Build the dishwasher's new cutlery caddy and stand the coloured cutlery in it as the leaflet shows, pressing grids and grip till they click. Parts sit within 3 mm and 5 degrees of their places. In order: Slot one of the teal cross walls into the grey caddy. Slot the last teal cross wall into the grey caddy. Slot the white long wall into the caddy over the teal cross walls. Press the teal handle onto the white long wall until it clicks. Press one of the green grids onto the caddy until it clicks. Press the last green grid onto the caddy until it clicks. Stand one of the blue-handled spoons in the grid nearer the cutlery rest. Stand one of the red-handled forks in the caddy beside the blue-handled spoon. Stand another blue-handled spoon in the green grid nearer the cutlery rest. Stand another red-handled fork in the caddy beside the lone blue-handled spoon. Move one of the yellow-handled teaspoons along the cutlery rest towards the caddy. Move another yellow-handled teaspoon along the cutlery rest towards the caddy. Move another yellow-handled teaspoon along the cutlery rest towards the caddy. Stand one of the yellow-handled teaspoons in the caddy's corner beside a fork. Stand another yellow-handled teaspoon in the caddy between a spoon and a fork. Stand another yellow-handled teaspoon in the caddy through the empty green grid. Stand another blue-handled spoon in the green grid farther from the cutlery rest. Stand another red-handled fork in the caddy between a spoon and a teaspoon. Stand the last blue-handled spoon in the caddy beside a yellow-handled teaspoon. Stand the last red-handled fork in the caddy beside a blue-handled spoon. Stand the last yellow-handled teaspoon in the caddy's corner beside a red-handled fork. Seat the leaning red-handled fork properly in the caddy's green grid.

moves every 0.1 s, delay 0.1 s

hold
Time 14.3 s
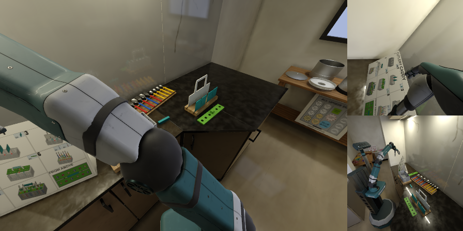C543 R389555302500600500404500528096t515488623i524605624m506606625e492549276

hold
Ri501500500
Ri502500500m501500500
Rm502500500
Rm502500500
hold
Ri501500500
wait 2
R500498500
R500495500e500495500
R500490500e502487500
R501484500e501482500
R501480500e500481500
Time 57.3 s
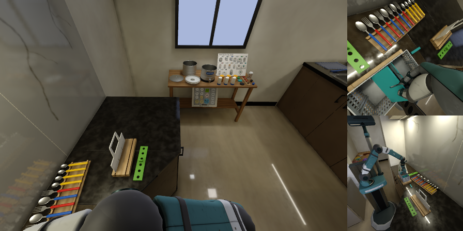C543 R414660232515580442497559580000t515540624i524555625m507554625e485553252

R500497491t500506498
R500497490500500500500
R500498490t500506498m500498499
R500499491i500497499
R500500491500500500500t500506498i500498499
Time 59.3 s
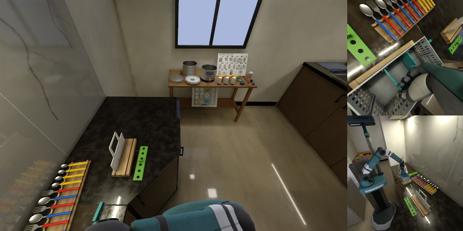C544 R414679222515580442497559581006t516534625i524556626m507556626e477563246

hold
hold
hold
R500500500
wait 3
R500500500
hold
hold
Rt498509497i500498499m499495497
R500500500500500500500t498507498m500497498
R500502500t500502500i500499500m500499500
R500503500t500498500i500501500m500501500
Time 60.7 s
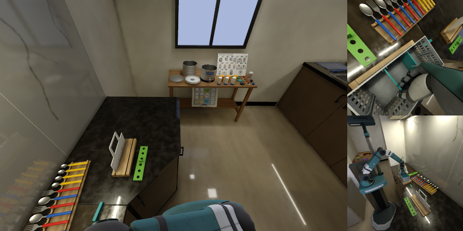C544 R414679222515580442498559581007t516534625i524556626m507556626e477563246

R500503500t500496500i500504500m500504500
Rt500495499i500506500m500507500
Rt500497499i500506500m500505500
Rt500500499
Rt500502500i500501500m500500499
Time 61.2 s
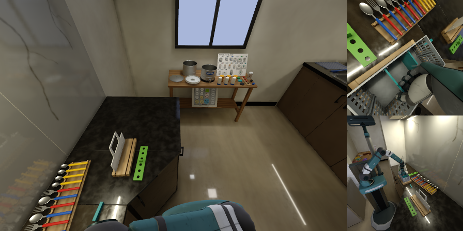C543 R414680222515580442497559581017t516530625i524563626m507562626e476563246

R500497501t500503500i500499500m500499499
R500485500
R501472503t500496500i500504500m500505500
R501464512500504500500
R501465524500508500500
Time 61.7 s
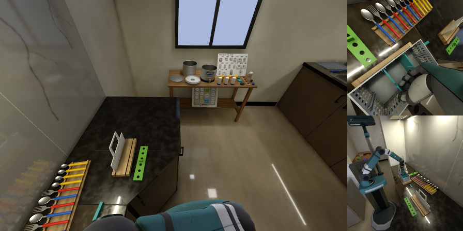C543 R414667225512580442501559581022t515528625i524565626m507566625e481558248

R501475538500512500500
R501487549501516500500
R501494552501518500500
R502495552501518500500
R502494551501518500500
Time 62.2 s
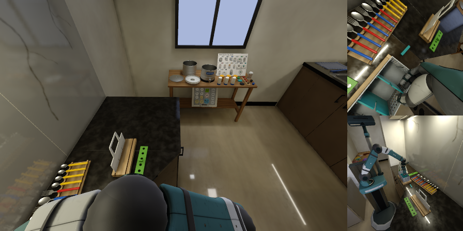C543 R414661253493581442526558577024t515527625i524566626m507566625e487551260

R502493550501519500500
R502492549501519499500
R501491549501518499500
R501490549501518500500
R501490549501518500500
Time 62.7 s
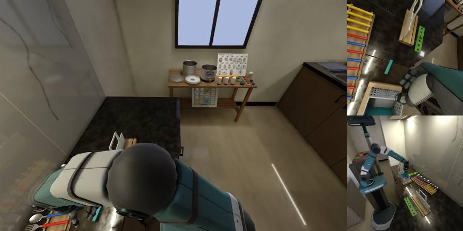C543 R415657278476582448549557566024t515527625i524566626m507566625e490549271

R501490549501518500500
R501491550501518500500
R501492550501518500500
R501493550501518500500
R500494550501518500500
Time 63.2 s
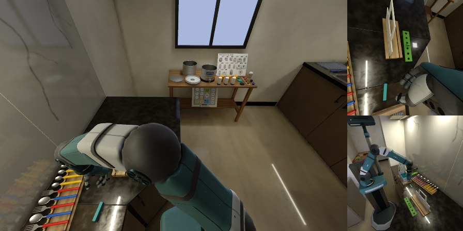C543 R415652310458583462571556544024t515527625i524566626m507566625e491551282

R500494550501517500500
R500494550501516500500
R500493550501516500500
R500491550501516500500
R500489549501515500500
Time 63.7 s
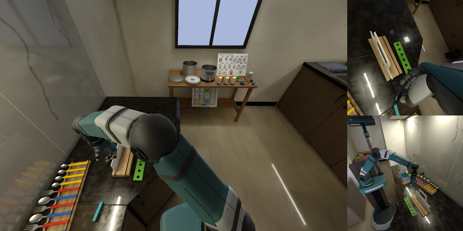C543 R415648336450583476580555523024t515527625i524566626m507566625e490557294

R500488549501515500500
R499490548501514500500
R499495542501512501500
R500500534501510501500
R500506521501506500500
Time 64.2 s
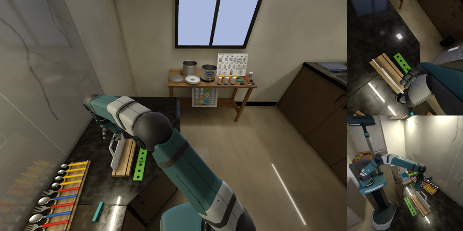C544 R415644361446584490584555504024t515527625i524566626m507566625e487567306

R499510511500503500500
R499507503
R500503500
hold
hold
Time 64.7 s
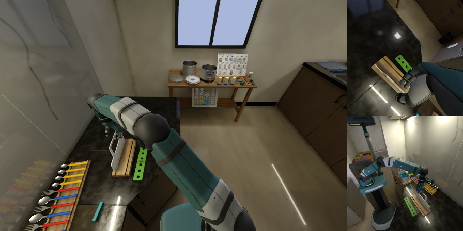C543 R415647364446584491584554501024t515527625i524566626m507566625e486570308

hold
R500509500
R500518500501500501500
R500518500
R500513499
R501508499
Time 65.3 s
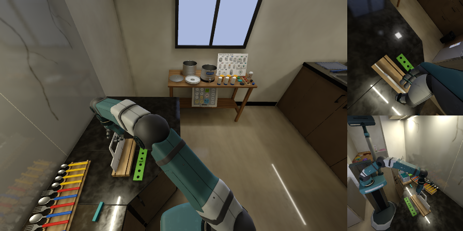C543 R415653364445583492583555502024t515527625i524566626m507566625e485572308

hold
hold
Rt500507500i500494500m500495500
hold
Rt500507500i500494500m500495500
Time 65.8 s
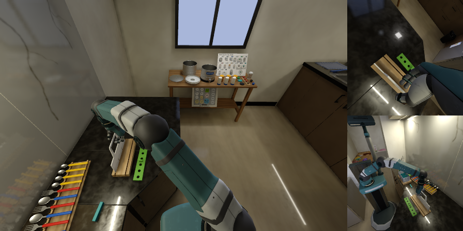C543 R415655364445583492583555502016t516532625i524562626m507563626e485572308

Rt500506500i500493500m500494500
Rt500506500i500494500m500494500
Rt499506500i500493500m500494500
Rt499501499i499498499m500494499
Rm500494500
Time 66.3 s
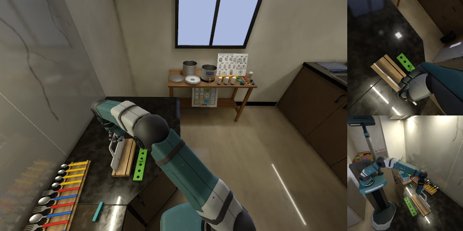C543 R415655364445583492583555502005t515536626i525556627m507556626e485572308

Rt500508498i499495498m500499499
Rt501513497i499494499m499498499
Rt501514497
Rt501512497
R500499500i499494498m500497498
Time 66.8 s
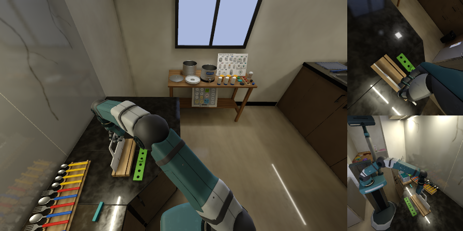C543 R415655364445583492583555502003t515537626i524555626m506555626e485572308

R500491500
R500482500
R500475500
R500473500
R500483501
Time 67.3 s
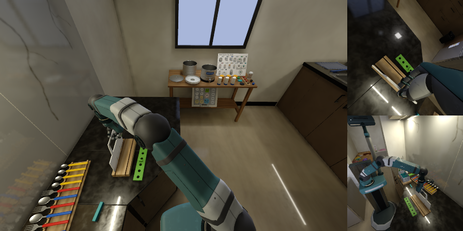C543 R415644364445583492583555502001t515540625i524555626m506556626e487569307

hold
Rt501507498i498493498m500495498
R501499500
R501497499t501510497i498492497
R500487496500497501500t502517494i498490496m499493497
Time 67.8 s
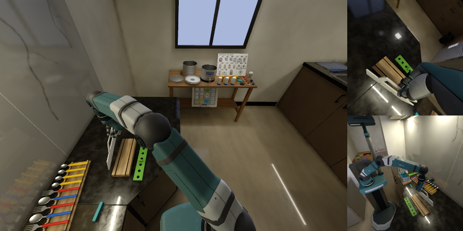C543 R415643364445583492583555502001t515539625i524554626m507555625e487569307

R499477492501494501500t503522491i497489495m499491495
R499477486501489502500i497489495
R498482481501484503500i497488495m499490495
R498487478501482503500i497488495
R498491477501482503500
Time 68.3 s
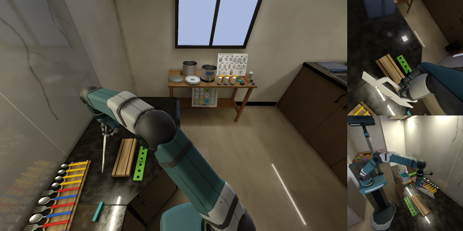C543 R414633355445581480578558522000t515540625i525553626m507555625e490560301

R497493476501482503500
R497493476501482503500
R497491475502481503500
R497490475502481502500
R496489474501482502500
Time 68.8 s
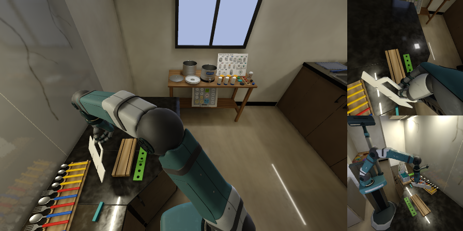C543 R412629341451579464562561549000t515540625i524553626m507555625e494553293

R496489474502482502500
R496488474502482502500
R496487473502482502500
R496488473502482502500
R496487473502481502500
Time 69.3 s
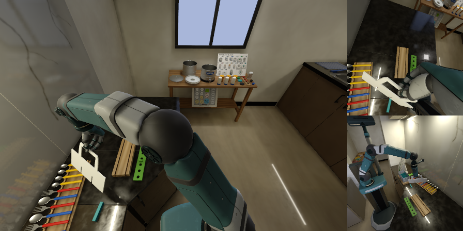C543 R410623326463579452539560569000t515540625i524553626m507555625e498548286

R496487473502481502500
R496487473502482502500t504521492i496487495
R495487473502482502500
R495488473502482502500
R496488473503482502500
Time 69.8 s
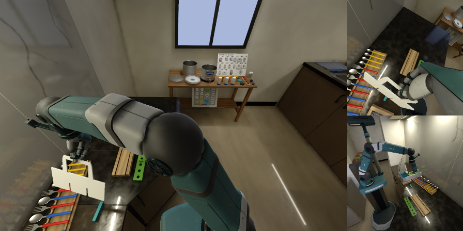C543 R408616311478581445510558581000t515540625i522554626m507554625e501544280

R496488473503482502500
R495489473503482502500
R495490473503481502500
R495490473503482502500
R496489473503482502500
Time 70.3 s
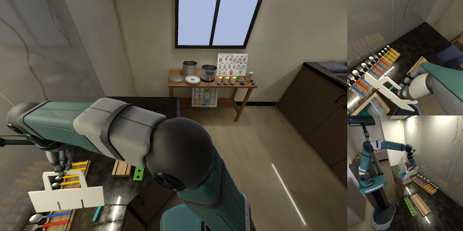C543 R406610296495583445478553582000t515540625i522554626m507554625e503542274

R496489473503482502500
R495490473503482502500
R495490472503482502500
R496490472503482502500
R496490473503482502500
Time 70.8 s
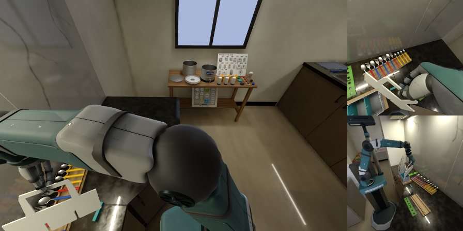C543 R404605282510587451449546572000t515540625i522554626m507554625e504541270

R496489473503482502500
R496489472503482502500
R496490473503483502500i498486494m499492497
R497491477503486502500
R498494482502489501500
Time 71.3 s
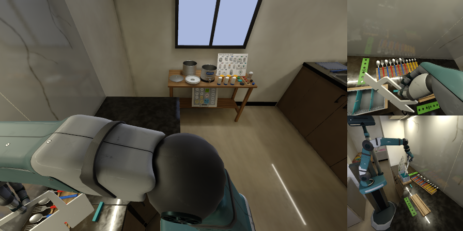C543 R402600269521590462427540555000t515540625i523553626m507554626e503541266

R499496489501494501500
hold
R500499499
hold
B500500499
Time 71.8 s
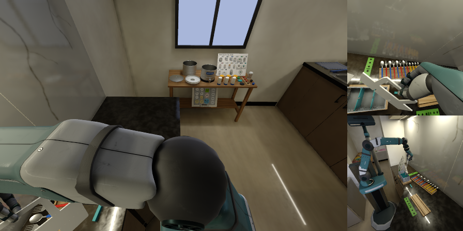C543 R402599266522591465423539551000t515540625i523553626m507555626e503541265

B500500489
B500500472
R500500502 B500500457
B500500451
B500500458
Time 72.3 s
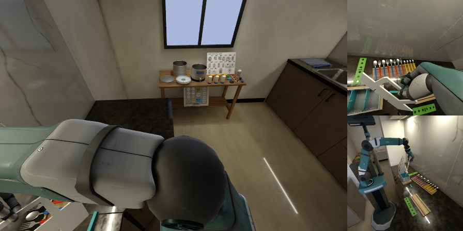C544 R402599267522591465423539551000t515540625i523553626m507555626e503541265

R501499499 B500500474
R501499498 B497500489
B488500492
B475500485
B462501475
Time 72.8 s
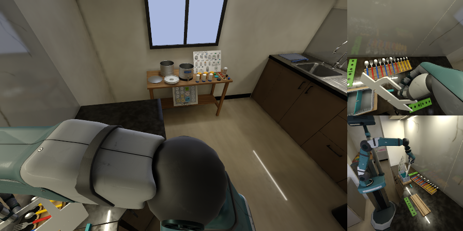C544 R402599266522591464423539551000t515540625i523553626m507555626e503541264

B452501468
B445502464
B441502460
Rt504520492m499491495 B441502461
B445502463
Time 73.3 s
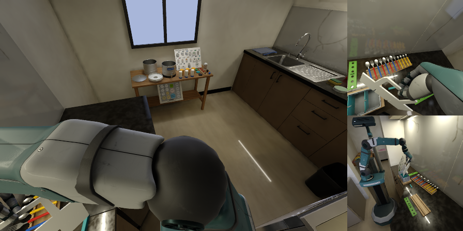C543 R402599266522591465423539551000t515540625i523553626m506555626e503541265

B453501468
B463501476
B475500483
hold
hold
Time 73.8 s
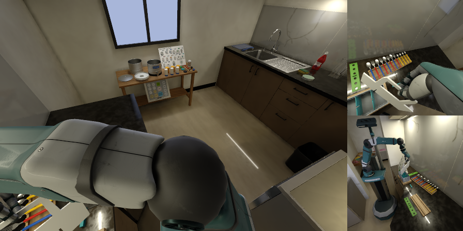C543 R402599267522591465423539551000t515540625i523553626m506554625e503541266

hold
Ri497486493m499492496
R500499497
hold
hold
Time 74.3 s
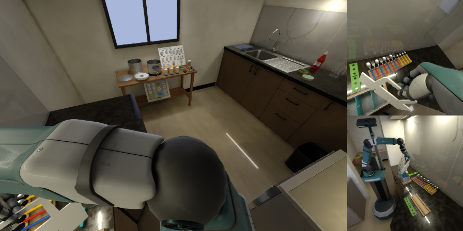C543 R402599266522591465423539551000t515539625i524552625m506554625e503541265

hold
hold
R502503494501496500500
R505506488502491501500
R507508481503487502500
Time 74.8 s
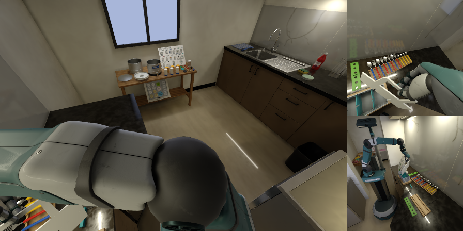C544 R403600264524591467420538547000t515539625i525552625m506554625e504540264

R508510477503485502500
R508511476504484502500
R508511476504483502500
R508513475504483502500
R508514474504483502500
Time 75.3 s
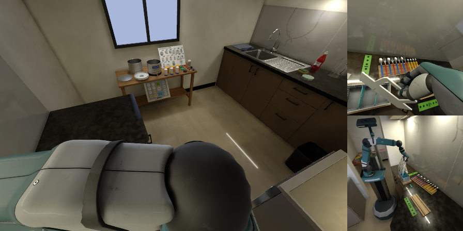C543 R407607252528594482408532522000t515539625i525552625m506554625e508539261

R508514474504483502500
R509513475504483502500
R509510476504483503500
R508507477504484503500
R507505478504484502500
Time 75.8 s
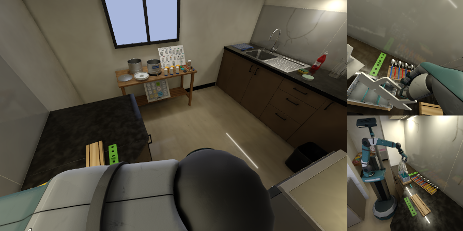C543 R411613240527596499404527493000t515539625i525552625m506554625e511538258

R507505479504485502500t505520492i495485493
R506508482503487503500
R505512486502489503500
R504514492502493501500
R502512496i501485494m500494497
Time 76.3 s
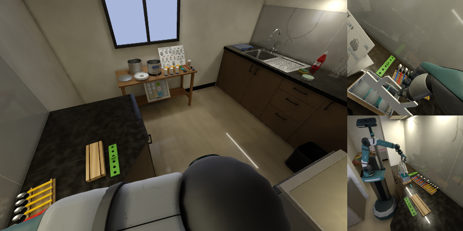C543 R414619233522597511407524472000t515539625i519553625m506553625e512537256

R501507498
hold
Rt503520492
hold
hold
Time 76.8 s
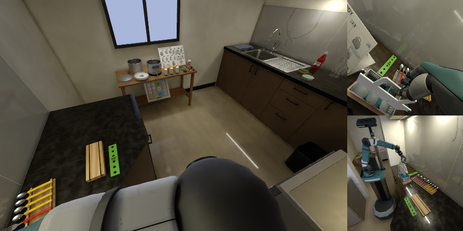C543 R414621232522597511407524472000t516539625i524552625m506554625e511538256

hold
hold
hold
hold
R503500500499500504500
